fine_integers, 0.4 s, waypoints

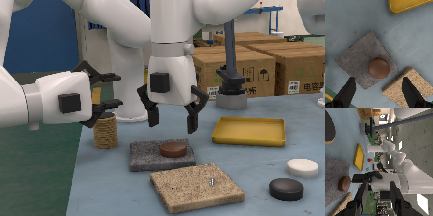R 417 -363 165, -43 90 0, 0 0 100, 47. L 428 -232 88, -1 0 -100, 58 81 0, 89. Camera 1258 -300 354, -96 5 -27, 7 100 -4
41655,-36256,16487,4403,-19729,-19776,4654,42846,-23189,8829,-9640,-29855,48,8900

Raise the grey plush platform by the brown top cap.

41653,-36263,16490,4395,-19742,-19764,4653,42707,-23042,5992,-9654,-29893,54,7666
